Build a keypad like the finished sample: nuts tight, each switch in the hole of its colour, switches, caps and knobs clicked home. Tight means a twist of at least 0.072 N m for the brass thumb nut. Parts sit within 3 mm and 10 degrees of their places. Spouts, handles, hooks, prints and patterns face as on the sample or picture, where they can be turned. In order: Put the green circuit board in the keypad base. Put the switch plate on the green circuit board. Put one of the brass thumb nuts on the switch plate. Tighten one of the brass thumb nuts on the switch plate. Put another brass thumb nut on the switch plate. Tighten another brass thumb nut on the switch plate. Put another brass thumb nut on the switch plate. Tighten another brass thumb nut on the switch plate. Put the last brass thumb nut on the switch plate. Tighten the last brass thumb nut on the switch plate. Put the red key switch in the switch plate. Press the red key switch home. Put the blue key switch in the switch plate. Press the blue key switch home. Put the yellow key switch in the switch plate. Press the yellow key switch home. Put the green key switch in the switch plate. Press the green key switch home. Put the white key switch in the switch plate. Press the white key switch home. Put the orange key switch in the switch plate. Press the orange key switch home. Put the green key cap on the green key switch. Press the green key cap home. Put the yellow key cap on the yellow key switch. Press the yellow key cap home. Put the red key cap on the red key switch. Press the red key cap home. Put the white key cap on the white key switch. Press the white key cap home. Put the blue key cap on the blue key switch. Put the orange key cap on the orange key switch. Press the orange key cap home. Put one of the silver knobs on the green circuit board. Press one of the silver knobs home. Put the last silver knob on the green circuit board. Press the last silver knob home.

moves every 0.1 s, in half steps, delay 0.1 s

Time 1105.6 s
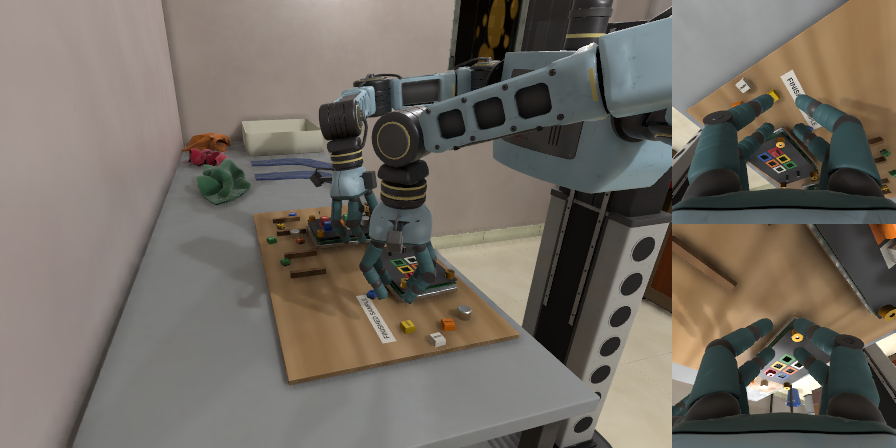C523 R508580429516598487564500577021t519481631i519518631m481519631r481481631e525522511 L522577378501600504401500511022t519519631i519481631m481481631r481519631e580496337

R404498585492584495500 L467514591504394502500
R404498585492584495500 L468522585502394502500
R404500587492584497500 L473530572502402502500
R404502589492584499500 L478538556502412502500
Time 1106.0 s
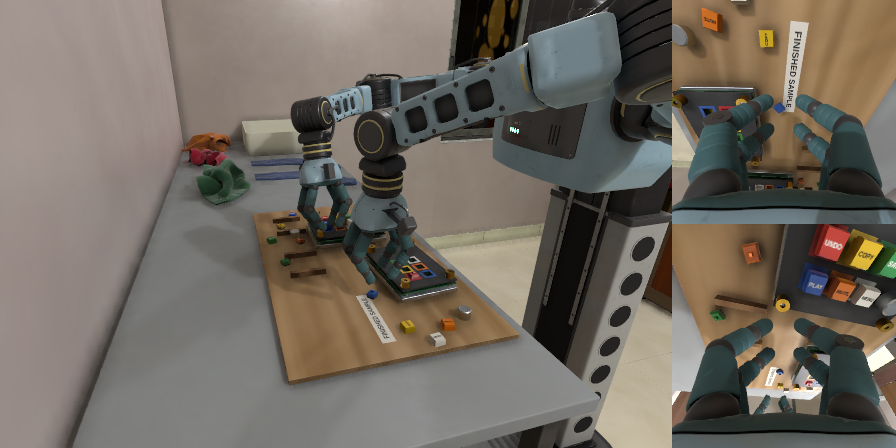C523 R491579443511596475592500538021t519481631i519518631m481519631r481481631e528523523 L516579393498600505412501452022t519519631i519481631m481481631r481519631e571495347

R404506589492584499500 L485542537502428504500
R406510589490582501500 L491540521502444504500
R414514583490578503500 L497534508502462502500
R425520576492570503500 L500522502
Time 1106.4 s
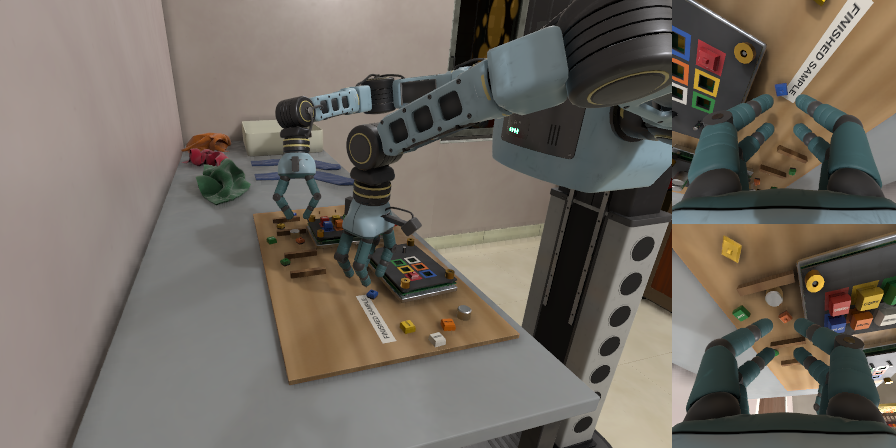C523 R475581458498595468600499491021t519481631i519518631m481519631r481481631e531523531 L513586399495600504438500421022t519519631i519481631m481481631r481519631e567497351

R442524558494558502500 L502512498
R461528541496544502500
R478528522498528502500
R491522511
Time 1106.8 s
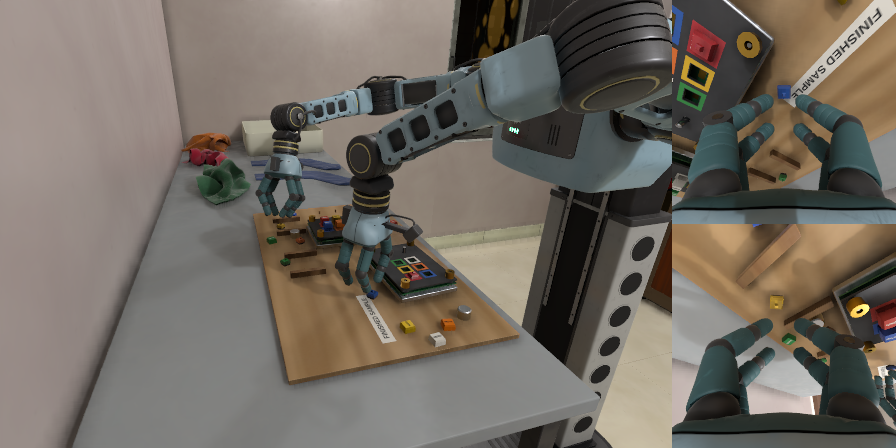C523 R465585468486593467592499460021t519481631i519518631m481519631r481481631e533525533 L513588399495600504443501418022t519519631i519481631m481481631r481519631e567498352

R498512502500506502500
hold
hold
hold
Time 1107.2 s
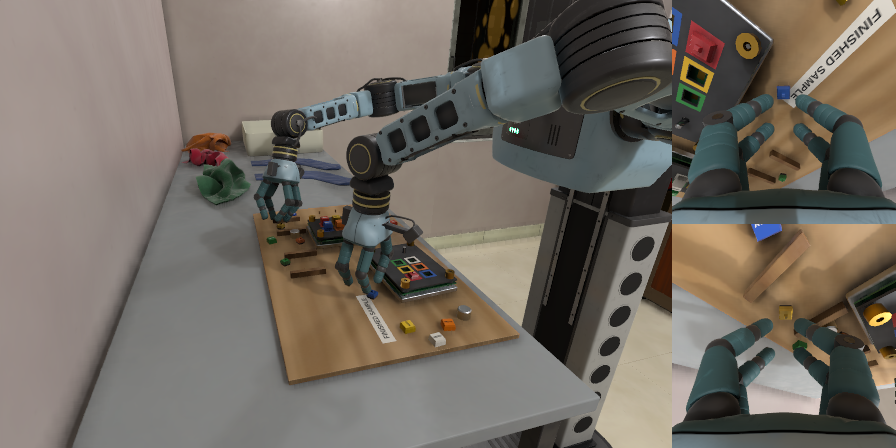C523 R464587469484593467590500456021t519481631i519518631m481519631r481481631e533526533 L513589399495600504443501418022t519519631i519481631m481481631r481519631e567498352

hold
L502500500
R504498498
hold
R504498498 L502500500
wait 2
L502508500e496500506
L504514500500498502500
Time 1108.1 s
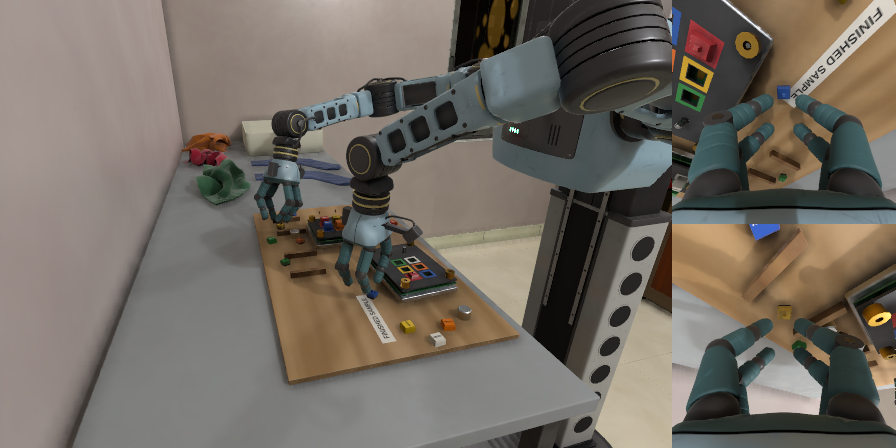C523 R464587469484593467590500456021t519481631i519518631m481519631r481481631e533526533 L513589399495600504443501418022t519519631i519481631m481481631r481519631e567498352

L504518500
L504518500
L502516500
L502512498
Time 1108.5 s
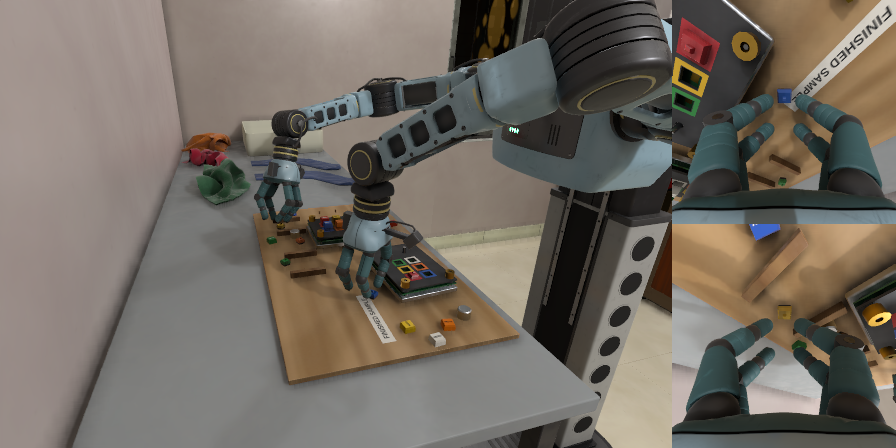C523 R464587469484593467590500456021t519481631i519518631m481519631r481481631e533526533 L513592399494600504443500418022t519519631i519481631m481481631r481519631e566499353

R502498498 L502508498
hold
hold
hold
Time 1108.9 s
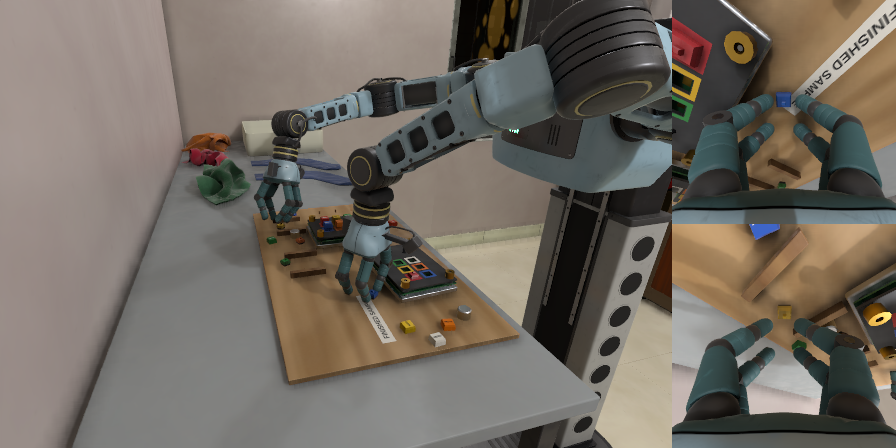C523 R464587468484593467590500456021t519481631i519518631m481519631r481481631e533526533 L513593399494600504444500417021t519519631i519481631m481481631r481519631e566499353

Lt500495500i500504500m500506500r500495500
L502498500
Lt500495500i500504500m500506500r500495500
L504498500500500500500t500495500i500504500m500506500r500495500
Lt500495500i500505500m500506500r500495500
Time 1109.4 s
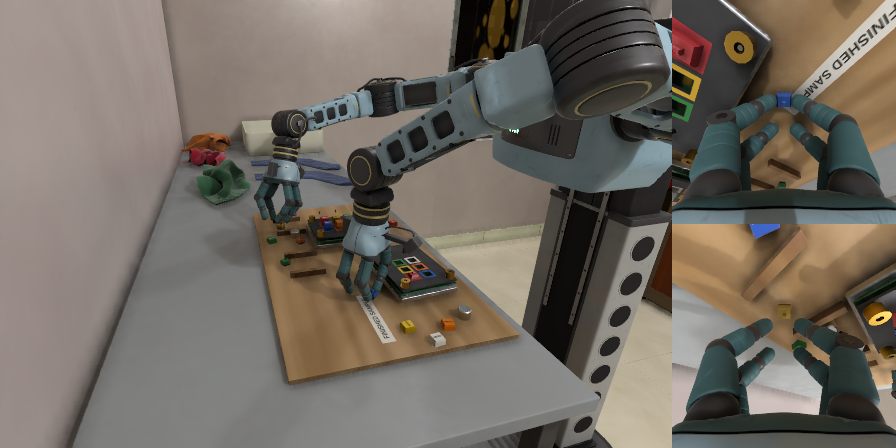C523 R464587468484593467590500456021t519481631i519518631m481519631r481481631e533526533 L513593399494600504443500417013t519514631i519485631m481487632r481514631e566499353

Lt500500499i500499500m500506500r500495500
Lt500501499m500506499r500495500
L502500500i500500499r500495500
Lm500503500r500495500
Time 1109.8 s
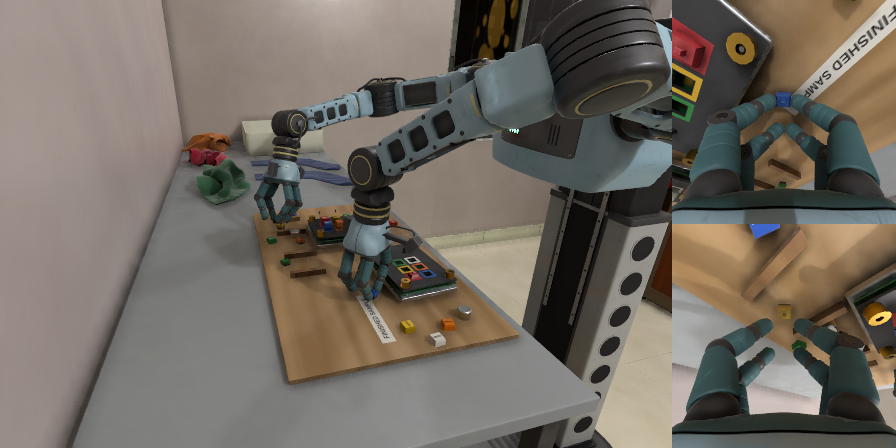C523 R464587468484593467590500456021t519481631i519518631m481519631r481481631e533526533 L513593399494600504444500417014t519515631i519484631m481494631r481508631e566499353

Lt500497499i500505498m500504498r500497498
L502498500i500506498m500505497r500496497
hold
Lt500497499r500496498
hold
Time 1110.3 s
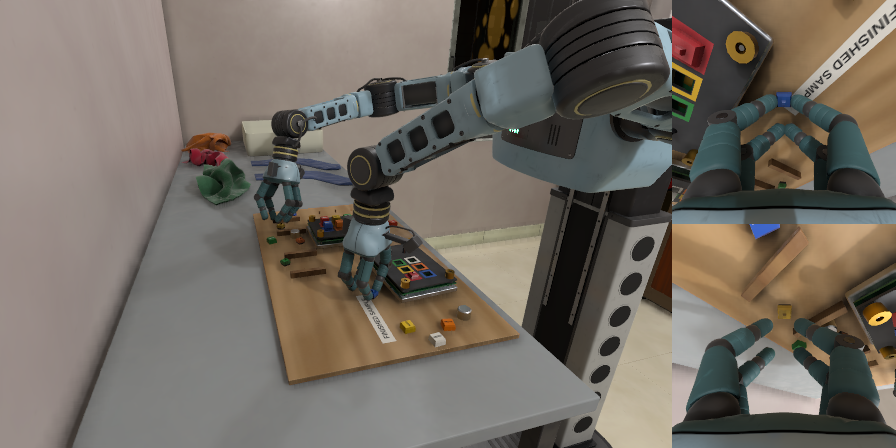C523 R464587468484593467590500456021t519481631i519518631m481519631r481481631e533526533 L513593399494600504444500417012t519514631i519486630m481495630r481507630e566499353

Lm500504499
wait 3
L502496498
L502490500500502500500
L504474500500508500500
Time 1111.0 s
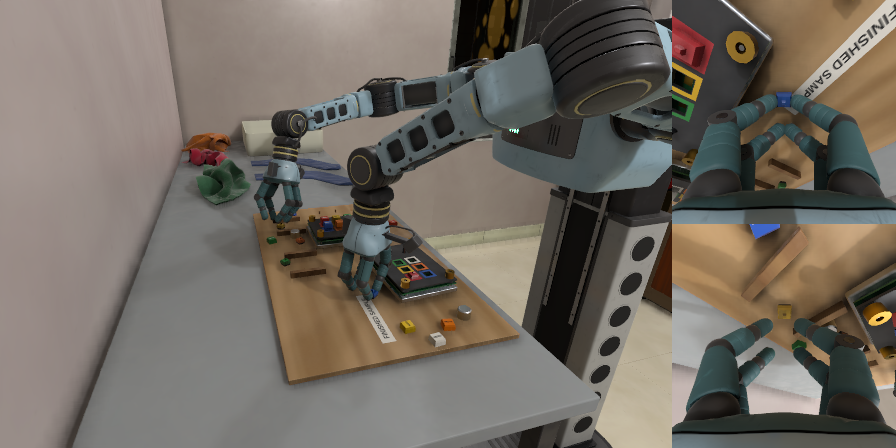C523 R464587468484593467590500456021t519481631i519518631m481519631r481481631e533526533 L513593399494600504443500418012t519514631i519486630m481495631r481507630e566499353

L510458503500516500500
L529440510500530500500
L551430518500544500500
L584438530500556500500
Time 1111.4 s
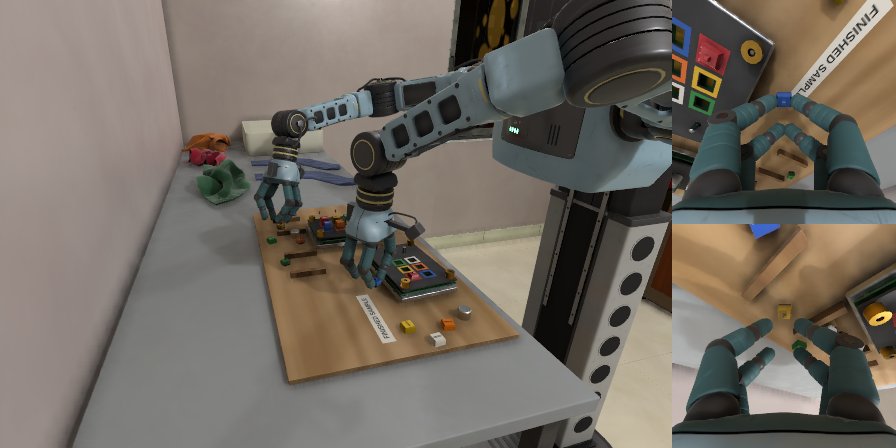C523 R464587468484593467590500456021t519481631i519518631m481519631r481481631e533526533 L516584401495600505432500427012t519514631i519486630m481495631r481507630e569494350

L609458538500562500500
L617484542500560500500
L609504538500554498500
L584520528500542498500
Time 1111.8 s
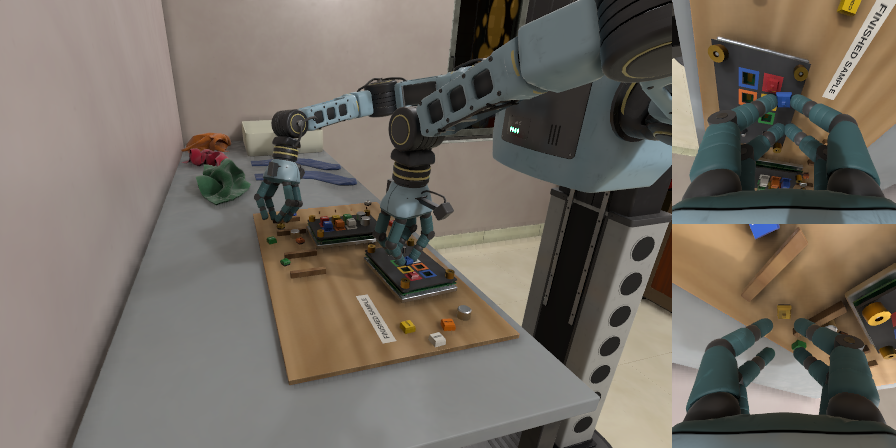C523 R464587468484593467590500456021t519481631i519518631m481519631r481481631e533526533 L534580407496600506412499453012t519514631i519486630m481495631r481507630e574490347

L557528518500530498500
L533528510500518498500e492506507
Re498492498 L516522503
L506514500
